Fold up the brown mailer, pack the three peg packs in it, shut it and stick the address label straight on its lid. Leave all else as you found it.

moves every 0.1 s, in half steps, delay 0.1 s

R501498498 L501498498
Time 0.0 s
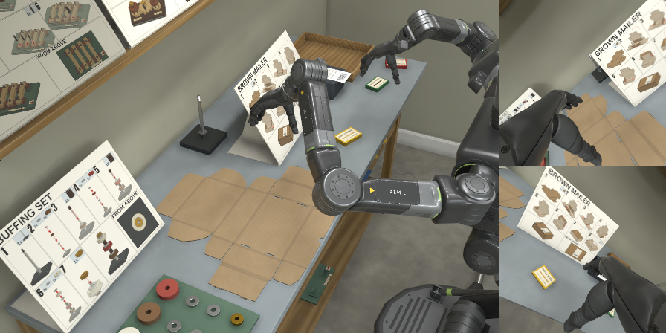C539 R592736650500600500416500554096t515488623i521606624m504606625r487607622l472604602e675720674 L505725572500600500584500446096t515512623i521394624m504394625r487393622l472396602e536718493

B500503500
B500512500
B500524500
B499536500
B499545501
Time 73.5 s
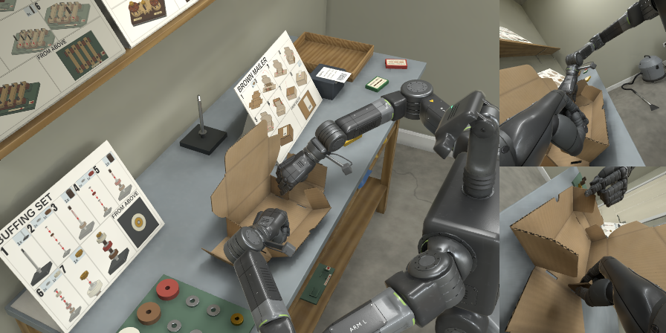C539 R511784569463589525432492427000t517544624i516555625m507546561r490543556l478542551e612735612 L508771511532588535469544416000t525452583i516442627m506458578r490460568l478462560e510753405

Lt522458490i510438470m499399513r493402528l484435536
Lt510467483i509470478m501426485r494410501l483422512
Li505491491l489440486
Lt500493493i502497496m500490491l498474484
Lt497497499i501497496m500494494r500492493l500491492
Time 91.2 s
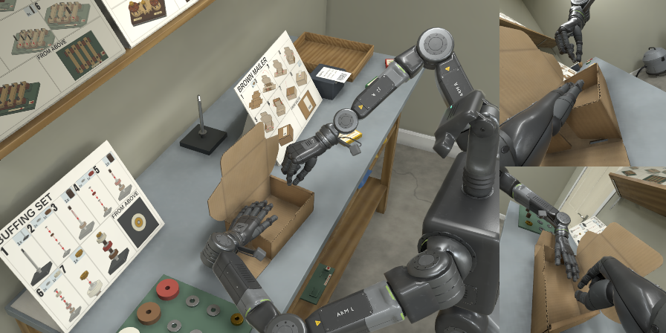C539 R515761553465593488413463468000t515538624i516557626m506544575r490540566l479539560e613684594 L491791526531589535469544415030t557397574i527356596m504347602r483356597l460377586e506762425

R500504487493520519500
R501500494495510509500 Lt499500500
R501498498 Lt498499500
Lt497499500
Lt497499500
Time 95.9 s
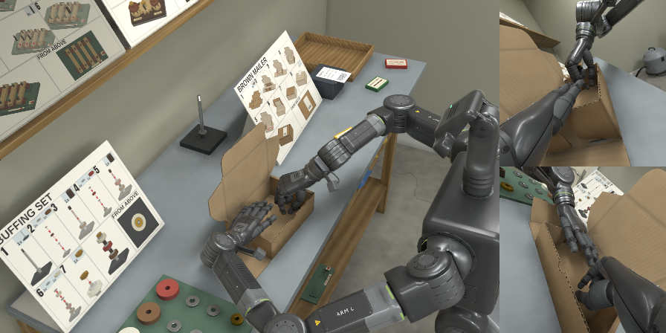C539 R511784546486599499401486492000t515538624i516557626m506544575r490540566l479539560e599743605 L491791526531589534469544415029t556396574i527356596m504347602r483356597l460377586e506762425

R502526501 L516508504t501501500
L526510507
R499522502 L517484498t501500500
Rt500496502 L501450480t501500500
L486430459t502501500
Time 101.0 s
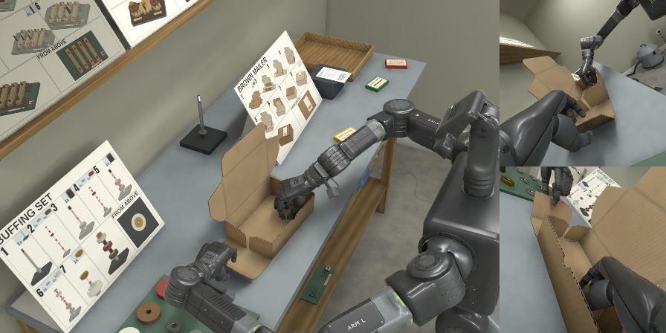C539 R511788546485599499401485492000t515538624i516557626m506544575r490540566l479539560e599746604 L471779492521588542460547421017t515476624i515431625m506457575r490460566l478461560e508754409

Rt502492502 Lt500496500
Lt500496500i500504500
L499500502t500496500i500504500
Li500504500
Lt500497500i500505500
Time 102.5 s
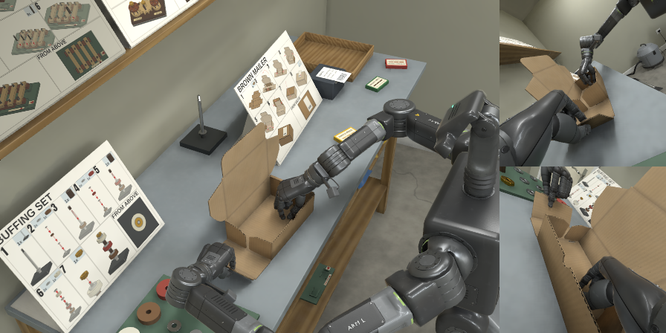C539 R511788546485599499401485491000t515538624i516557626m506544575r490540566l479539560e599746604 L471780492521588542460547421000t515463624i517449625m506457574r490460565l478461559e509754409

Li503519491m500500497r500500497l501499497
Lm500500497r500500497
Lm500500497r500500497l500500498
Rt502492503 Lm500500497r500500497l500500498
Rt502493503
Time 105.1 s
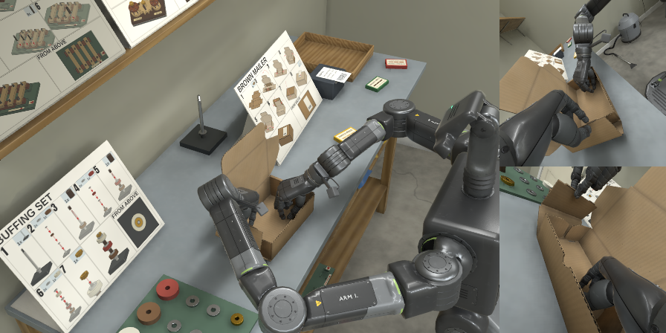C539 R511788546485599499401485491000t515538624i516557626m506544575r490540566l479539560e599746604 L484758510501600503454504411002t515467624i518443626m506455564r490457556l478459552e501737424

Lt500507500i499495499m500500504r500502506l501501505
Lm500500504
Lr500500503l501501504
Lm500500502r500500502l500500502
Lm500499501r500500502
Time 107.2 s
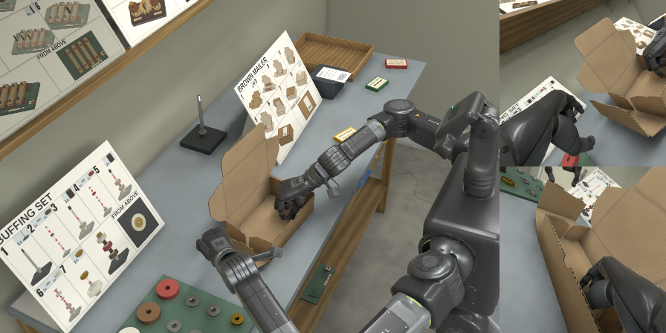C539 R511788546485599499401485491000t514539624i516557626m506544575r490540566l479539560e599746604 L464763490480588543540548422031t515485624i515421625m506457574r490459566l479461560e522740384

L495528493516466499500
L497524494516470499500
L495522493516470499500e513528493
L496520495514474498500
L496514498509484500500
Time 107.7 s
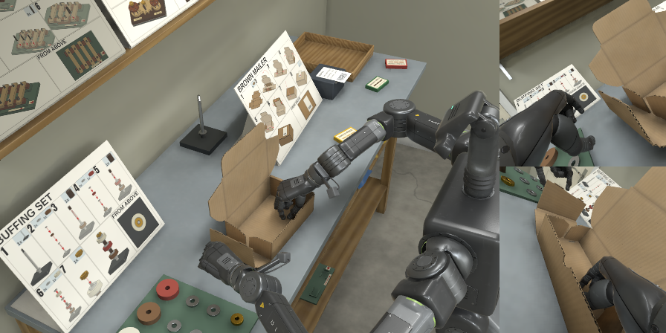C539 R511788546485599499401485492000t515538624i516557626m506544575r490540566l479539560e599746604 L462769487467581549560558445031t515485624i515421625m506457574r490459566l479461560e526742380

Rt502491502
L496498503500498500500
hold
Rt502490502 L499500502
L502512505
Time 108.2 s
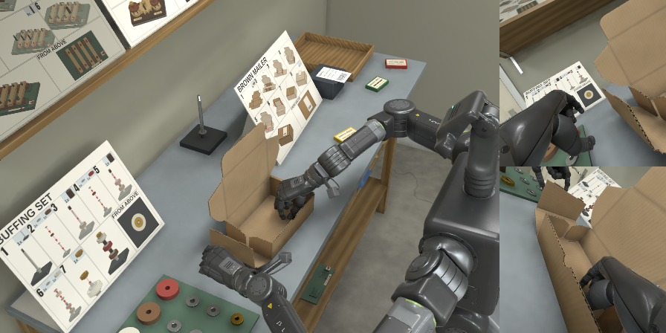C539 R511788546485599499401485492000t515538624i516557626m506544575r490540566l479539560e599746604 L462771487464579550564560452031t515485624i515421625m506457574r490459566l479461560e527745380

L510546514
L517570527
L527562539
Rt503491502 L529538544
L524520540
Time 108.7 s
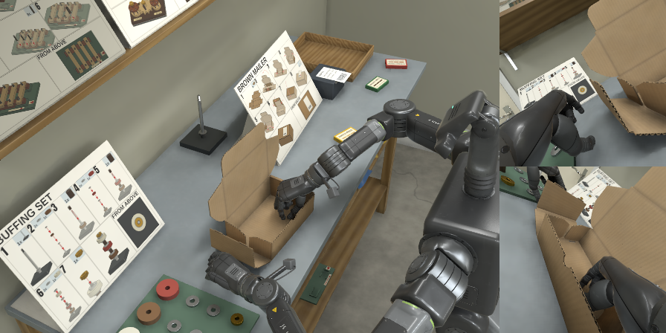C539 R511788546485599499401485492000t515538624i516557626m506544575r490540566l479539560e599746604 L465782492464579549564560452031t515485624i515421625m506457574r490459566l479461560e526753383

L520514531
hold
L506504510
L508500515
L513498523t501503501
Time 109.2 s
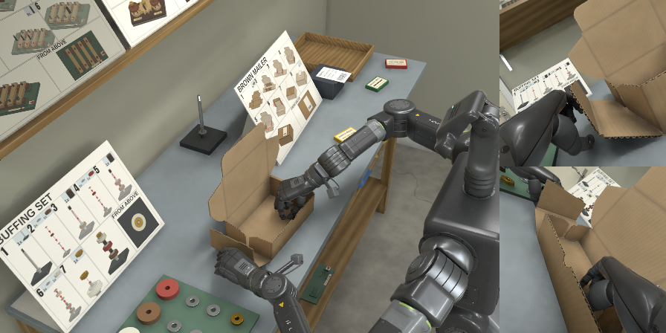C539 R511788546485599499401485492000t515538623i516557626m506544575r490540566l479539560e599746604 L470785498463579549564560452029t514483624i515421625m506457574r490459566l479461560e525759387

L510488516
L504480509t501503501
L502470505t500501500
Rt503492503 L504466509499500502500t500499500
L507464513496504503500
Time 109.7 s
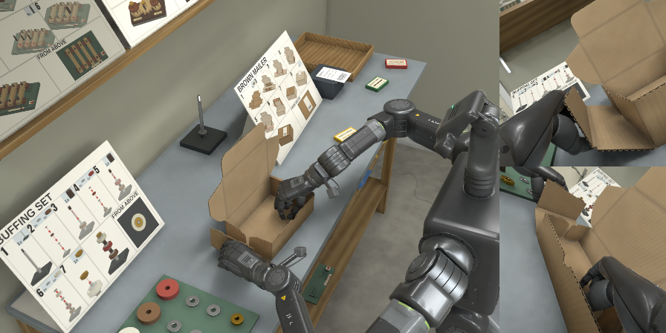C539 R511788546485599499401485492000t515538623i516557626m506544575r490540566l479539560e599746604 L472781501464579549564560452032t515486625i515421625m506457574r490459566l479461560e523759389

L512464520495512506500
Rt502492503 L515466524491528509500
L520470526490540511500
L517480523493544510500i500500501
L517492523496542507500
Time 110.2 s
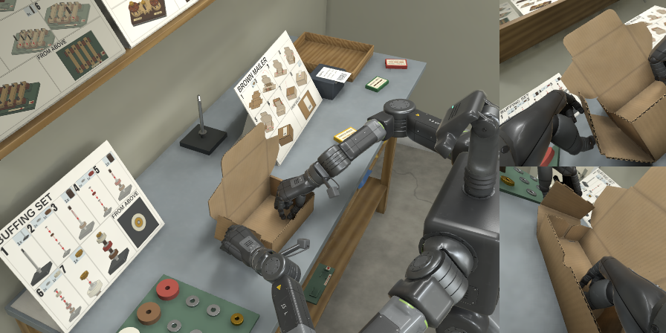C539 R511788546485599499401485492000t515539624i516557626m506544575r490540566l479539560e599746604 L476772506467580551550560438031t515485625i515421625m506457574r490459566l479461560e520753390

L515496519497540505500t500498500i500502501
Rt502491502 L514496516498534504500t500495499i500505499e486452506
L506496510501522503500t500487498i501513498m500500497r500500498l500500498e488454505
L507500508500516500500t500489498i501510498r500500497l501500497e491466504
L507500508501516498500t501492499m500500497
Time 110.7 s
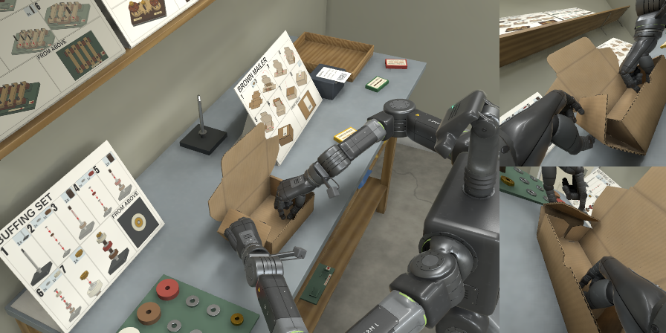C539 R511788546485599499401485492000t515539625i516557626m506544575r490540566l479539560e599746604 L480771510480580557525561425024t515481624i515426625m506457573r490459565l479461559e517742390

Rt502491502 L504500509501516498500t501498500i500501500m500500497r500500497l501499497
L506500510500516500500i500499501m500500497r500500497
Rt502490502 L509500509500516500500t500500501r500499498
L509500509502518501500
L511502513500530500500t500501500m500500501r500500501e492534520
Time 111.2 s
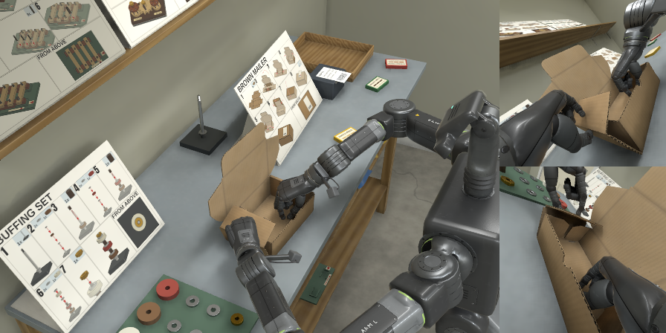C539 R511788546485599499401485491000t515538625i516557626m506544575r490540566l479539560e599746604 L482771512489579560515561422017t515475624i515430625m507457568r490459561l479460555e516742392

L518506518498550499500t500501500i500499500m500500503r500500502l500500502e480542542
L518508521500562500500t500502500m500500505r499499503l500501504e473546560
L518510518503568499500m500500505r500501505l500501504e467542575
Rt502491502 L513508514500564500500t501497500i500503500r500501503
L508506511497562501500t501492499i501507499m500500499r500501500l500500499
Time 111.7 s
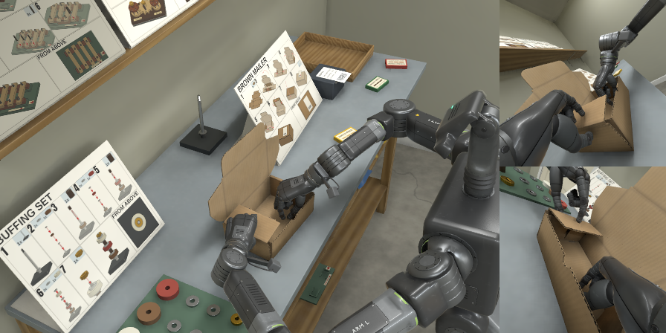C539 R511788546485599499401485492000t515538624i516557626m506544575r490540566l479539560e599746604 L486772515516579560480562424020t514478624i515428625m507457573r490459564l479461558e511753404

L503506508494546503500r500500498
L503508506487524507500i501506499m500500497
L503508506484508510500t500494499r500499498l500500499
L503510506481504510500
L503518504481504510500
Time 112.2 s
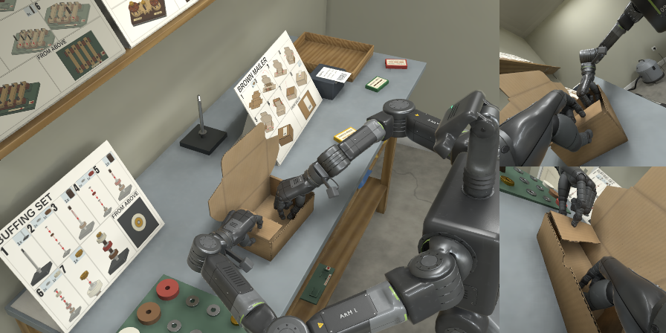C539 R511788546485599499401485491000t515538624i516557626m506544575r490540566l479539560e599746604 L488773516531583547454556431014t515474624i516432625m507457571r490460563l479461557e505753419

L503528504482502513500
L500528500
L499522497497498501500t500497500i500504500
Rt502491502 L497516496
L498510499496500503500i500505499
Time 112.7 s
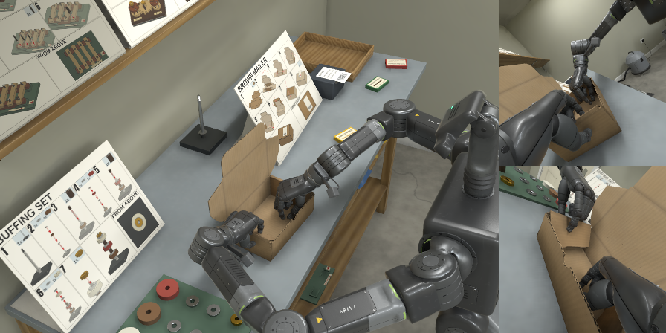C539 R511788546485599499401485492000t515538624i516557626m506544575r490540566l479539560e599746604 L488777516526589538449546427011t515471623i516433625m507457571r490459563l478461557e504752420

L499508502493500505500t501496499i501507498
L499506502490498506500t501495499i501509498m500499499l501500499
L499506502490498506500t501493499
L499506502490498506500r500500499e497484501
Rt502491502 L499504502491500504500t501492498i501508498l500499499
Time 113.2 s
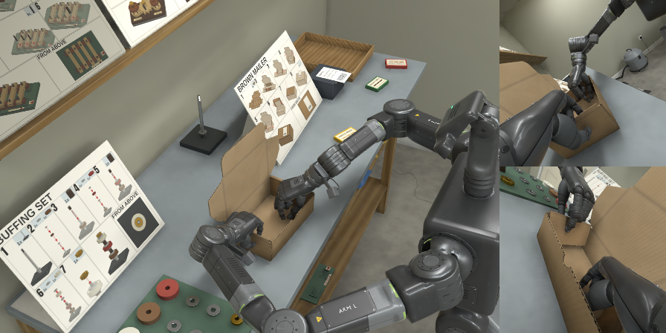C539 R511788546485599499401485492000t515538624i516557626m506544575r490540566l479539560e599746604 L488778516524591534448542426006t515468623i516437624m507456569r490459562l479461556e504751421

Lt501490497i501509497
L500506500t500489497i501511497m500500499r500500499
L500506500499498502500t501488497i502512497
Rt502492503 Lt501487496i502513496l500500499
Lt501485496i502514496r500500499
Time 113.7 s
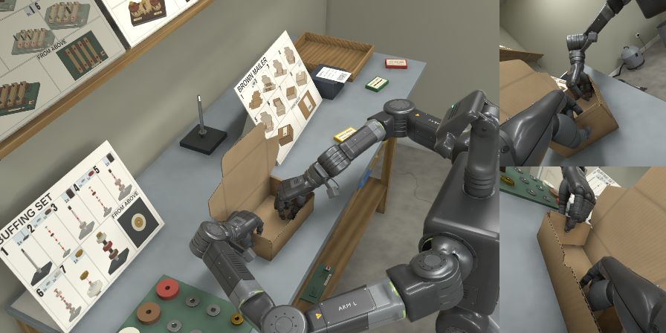C539 R511788546485599499401485492000t515538623i516557626m506544575r490540566l479539560e599746604 L488778516522592531447538425005t515467623i516438624m507456568r490459561l479460555e503749421

Lt501484495i502516495m500500499
R504516502 L501518503
R502508501 L502534505500498500500t502482494i503518494
R502506501t501491502 L505538507490500506500
L510538512475500514500t502481493i503519493r500499499l500500499
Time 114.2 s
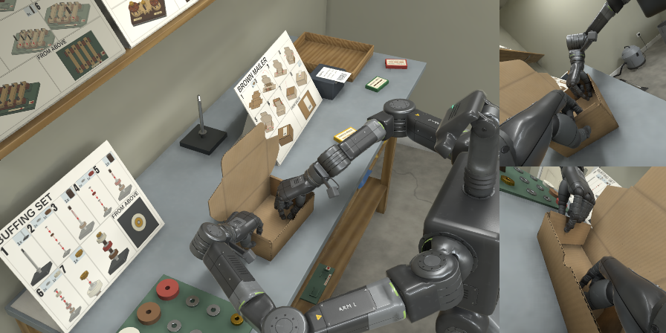C539 R511788546486599499401486492000t515539624i516557626m506544575r490540566l479539560e599746604 L487779516522592533447539425004t515466623i516438624m507456567r490459560l478460555e503750421

L510536514467500519500t502480493i503520492m500501500
L509536514467500519500t502479492i503520492r500499499
Rt502493502 L508536511477500513500
Lt502477491i502518492m500500502r500500499l501499499
hold
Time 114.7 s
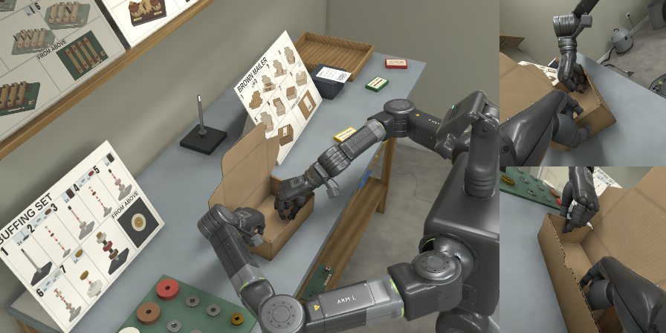C539 R511788546485599499401485492000t515537625i516557626m506544575r490540566l479539560e599746604 L488780516508599514443516419000t516465623i519445623m507456564r490458559l478460554e502744425

Rt502495501 Lt502476490i500518491m500500501
Lt502475489i497518490r499500499
L505526503501500494500t502474489i499520490l500500499
Rt502496501 L503512499512500486500t502473488i502521489r500499499
L499506497521500482500i503522489m500500501r500499499e508524480
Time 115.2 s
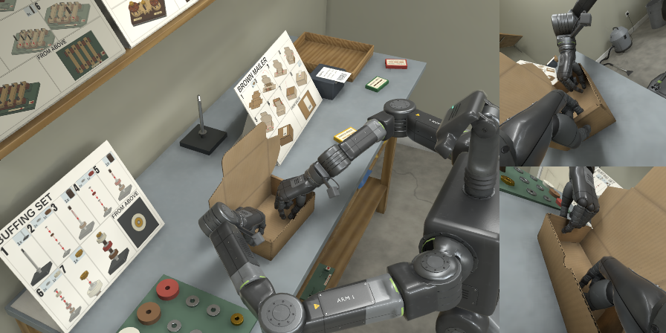C539 R511788546485599499401485492000t515537625i516557626m506544575r490540566l479539560e599746604 L488780516508599514443516419000t516465622i518445623m507455563r490458558l479459553e501744425

L498510499525498482500t504471487i504523488
Rt501497501 L499518502520498488500t505471486i504525486m500500499r500500499
L503528504
Rt501498501 L506534510496498500500t505470486i505527484l500499499
L508534511482500509500
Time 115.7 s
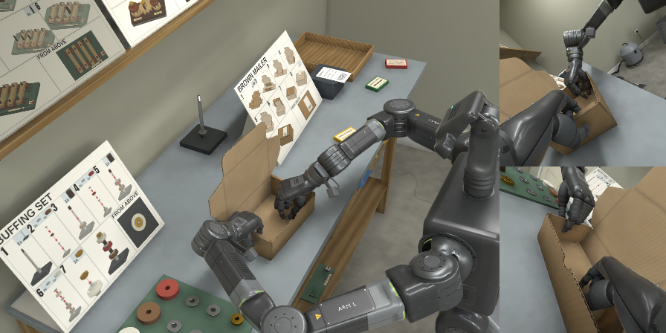C539 R511787546486599499401486492000t515536625i516557626m506544575r490540566l479539560e599746604 L488780516519593530446536424000t515463622i517444623m507454564r490457557l478459552e503749421

L507534513478500511500
Rt503498500 L508534511
hold
hold
hold
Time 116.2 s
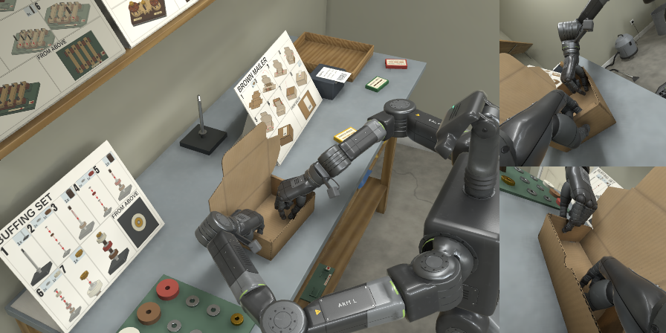C539 R511788546486599499401486492000t514537624i516557626m506544575r490540566l479539560e599746604 L488780516513597522445525421000t515463622i517445623m507454562r490457557l478458551e502746423

L507536508497500496500t504476490i503519490m500501501r500499499
Rt503499501 L506540510500500496500t503481493i502514493
Lt502485495i501511495
R499506502 Lt502487496i501509496
Lt502489497i501507497
Rt504499500 Lt502489497i501505498
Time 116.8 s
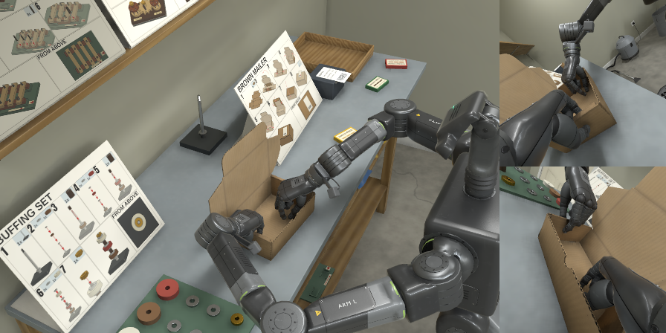C539 R511788546486599499401486492000t514538624i516557626m506544575r490540566l479539560e599746604 L488780516514596523445527421000t515465622i517446622m507454561r490457556l478458551e502747423

Lt502490498i501504499
Li500503499
L505538507t501490498
Li500502499
hold
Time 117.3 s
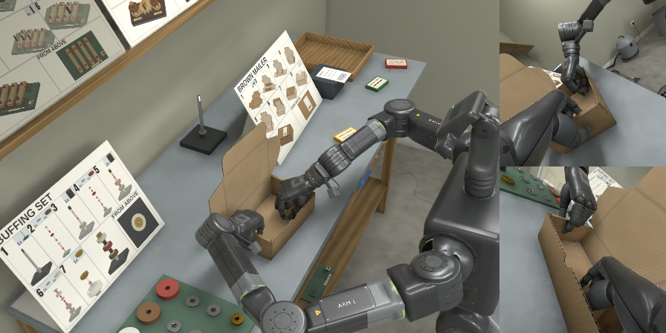C539 R511788546486599499401486492000t516538624i516557626m506544575r490540566l479539560e599746604 L488780517514596523445527421002t515468623i517446622m507454560r490457556l478458551e502747423

Lt501489497
R499506502 L504532505t501492498i500501500
R499514502 L502516501t500497499m500500501e498494499
R499522502e500504500 L499500497t500501500i500499500e498490499
R499524502 L499496497t500502500
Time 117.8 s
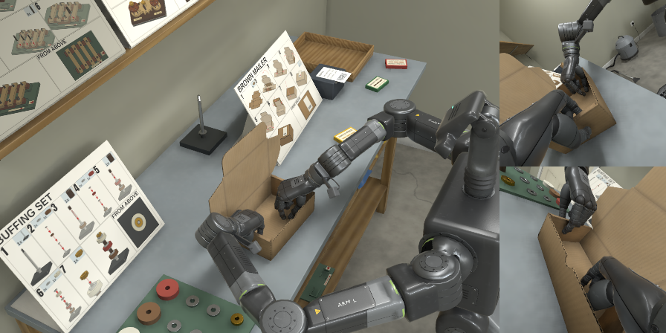C539 R511788546485599499401485492000t516537624i516557626m506544575r490540566l479539560e599746604 L488780516514596522444526421003t514468623i517446623m507454561r490457556l478458551e502746423

Rt502500501 L498490499t500502500i500498500
Rt501500501 L496462498t501502500i500497500
L491428495t501498501i499494503m499503513r500503510l501503509
Rt501500501 L477416488506494497500t501496501i499496503
Rt501500501 L461424480514486491500t500495501
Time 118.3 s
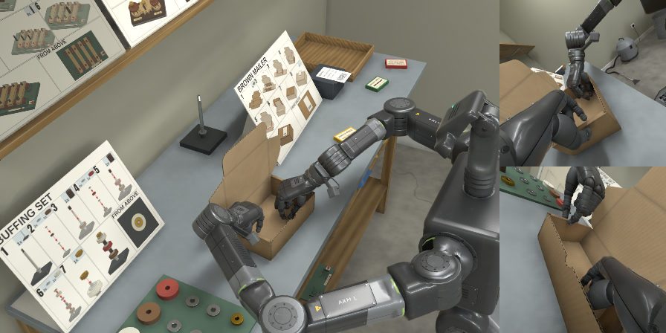C539 R511788546485599499401485492000t516538624i516557626m506544575r490540566l479539560e599745604 L487770516515596522445527421006t515470624i516440625m506457568r490459561l479460556e502743423

L441442467523478487500t500494500i500504500e506490467
Rt500499500 L433458460526474484500t501493498i501507498
L451478472520480488500t502479492i503521492m500500498r500500498l500500498
Lt500498500i500501500m500499500r500500501l500500499
Rt501500500 Lt501490497i502509497m500500498r500500499l500500499
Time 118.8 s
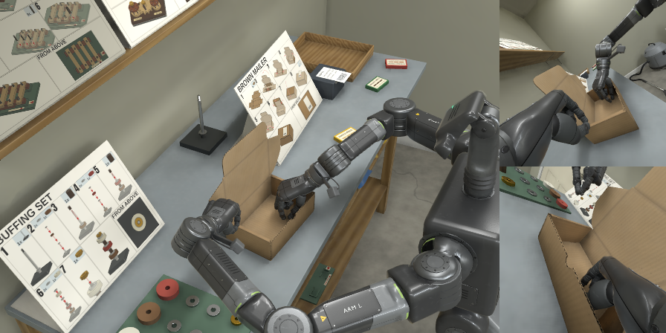C539 R511788546485599499401485491000t515537624i516557626m506544575r490540566l479539560e599745604 L475758509519589542463546419000t516458622i517448623m506457573r490460565l479461559e503742415

Lt500497499i500503499m500500497r500500497l501500497
Lt499503501i499497501m500500501r500500501l500500501
Lt500501500i500499500m500500501r499500500l500499500
Lt500501501i500498501m500500502r500500502l500500502e500508504
Lt501493498i501506498m500500499r500500499l501500500e500520509
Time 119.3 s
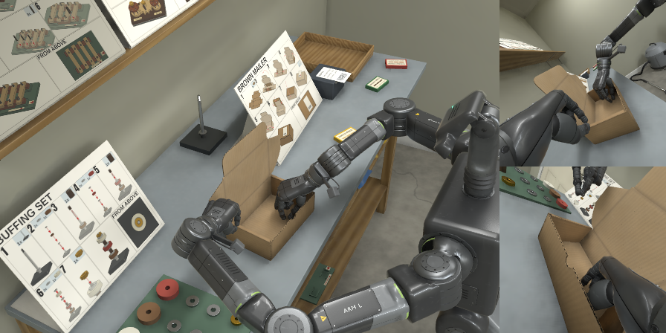C539 R511788546485599499401485491000t515538624i516557626m506544575r490540566l479539560e599745604 L475758509519589542463546419000t515460623i517446624m506457573r490460565l479461558e504742415

Lt502487495i502512495m500500497r500500497l500500497e501530512
Lt499503501i499498501m500500501r500500501l500500501e502536514
Rt501501501 Lt499504501e501534516
Lr500500502l500500502e501534519
Lr500500501l500500501e502534522
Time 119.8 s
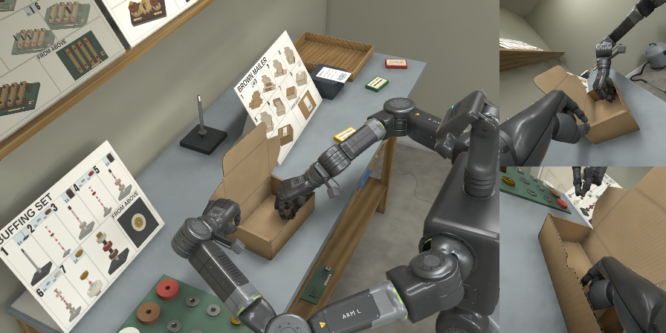C539 R511788546485599499401485491000t515538625i516557626m506544575r490540566l479539560e599745604 L475758509519589542463546419000t515461624i516445625m506457574r490460566l479461559e504749418

Le503528520
Rt501500500
hold
hold
L455490495501500498500
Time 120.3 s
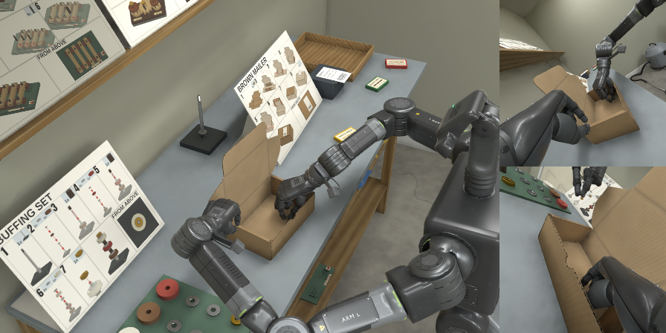C539 R511788546485599499401485491000t515538625i516557626m506544575r490540566l479539560e599745604 L475758509519589542463546419000t515462624i516444626m506457574r490460566l478461560e504755422

Rt501500500 L415484490504498497500
L408486504505498498500
L422496525505498498500
Rt501500500 L439500543
L475504561503498499500
